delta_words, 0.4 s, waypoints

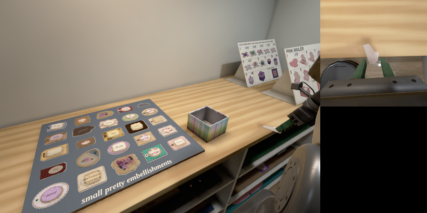R 483 376 492, -22 91 36, 85 0 52, 38. Base. Camera 403, -1 49 87, 100 1 0

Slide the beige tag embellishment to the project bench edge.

R left 1 down 4 near 1 B500500500
